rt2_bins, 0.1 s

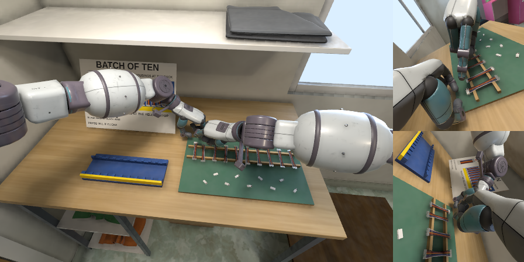R 689 -75 76, 42 -7 -91, 51 84 18, 0, tips 44 96 117, 40 136 150, 7 49 80. L 758 8 27, -8 -7 -99, 1 100 -7, 9, tips 24 -37 133, 26 -80 135, 8 -54 92. Base. Head 0 46. Camera 203 0 631, 70 0 -72, 0 -100 0

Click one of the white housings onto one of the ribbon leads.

0 125 129 119 128 128 126 255 128 128 128 128 128 128 128 128 128 128 128 128 128 128 128 236 128 128 128 128 128 128 128 128 128 128 128 128 128 128
